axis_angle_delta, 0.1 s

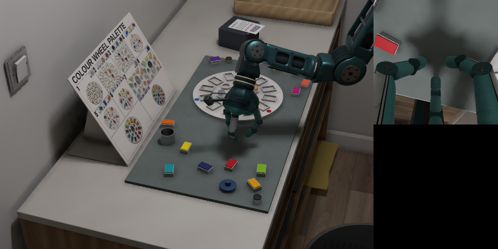R 458 198 61, 5 -3 -100, -11 -99 3, 35, tips 0 -26 152, 22 13 152, -22 13 152. Base. Camera 104 1583 1121, 28 -76 -58, -94 -33 -3

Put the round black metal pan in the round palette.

position: -2.5 4.7 0.1; rotation: 0.17 0.18 0.97 3.7; gripper: 3.5; thumb: 0.0 0.0 0.0; index: -0.1 0.0 0.0; middle: 0.0 0.0 0.0
base: 0.0 0.0 0.0
